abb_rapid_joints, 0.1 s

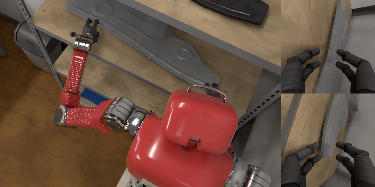R joints 3 12 -40 138 -7 -78 15, 413 -12 1232, 76 36 -55, 46 29 84, 40, tips 18 -29 147, 18 27 147, -18 27 147, -18 -27 147. L joints -15 40 35 106 -142 55 7, 457 657 1220, 77 30 -56, 52 20 83, 40, tips 18 28 147, 18 -28 147, -18 -28 147, -18 28 147. Torso joints 746. Camera -256 64 2461, 37 15 -92, 47 -88 5
T_ROB_R: MoveAbsJ [2.8,11.7,-40.5,138.2,-6.8,-78.4,15.1], vmax, fine, tool0;
T_ROB_R: g_MoveTo 39.9;
T_ROB_R: Set_thumb [18.4,-28.5,146.9];
T_ROB_R: Set_index [18.4,27.4,146.9];
T_ROB_R: Set_middle [-18.4,27.4,146.9];
T_ROB_R: Set_ring [-18.4,-27.4,146.9];
T_ROB_L: MoveAbsJ [-15.0,40.2,35.3,106.5,-141.7,55.1,6.9], vmax, fine, tool0;
T_ROB_L: g_MoveTo 39.8;
T_ROB_L: Set_thumb [18.4,28.0,146.7];
T_ROB_L: Set_index [18.4,-27.8,146.6];
T_ROB_L: Set_middle [-18.4,-27.8,146.6];
T_ROB_L: Set_ring [-18.4,27.9,146.8];
Set_torso [745.8];

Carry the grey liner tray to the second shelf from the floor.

T_ROB_R: MoveAbsJ [1.0,11.9,-39.1,137.8,-5.9,-77.1,16.9], vmax, fine, tool0;
T_ROB_R: g_MoveTo 40.6;
T_ROB_R: Set_thumb [18.4,-28.3,146.8];
T_ROB_R: Set_index [18.4,27.7,146.9];
T_ROB_R: Set_middle [-18.4,27.7,146.9];
T_ROB_R: Set_ring [-18.4,-27.7,146.9];
T_ROB_L: MoveAbsJ [-14.9,40.2,35.3,106.4,-141.7,55.1,6.9], vmax, fine, tool0;
T_ROB_L: g_MoveTo 39.5;
T_ROB_L: Set_thumb [18.4,28.1,146.8];
T_ROB_L: Set_index [18.4,-27.6,146.9];
T_ROB_L: Set_middle [-18.4,-27.6,146.9];
T_ROB_L: Set_ring [-18.4,28.5,146.8];
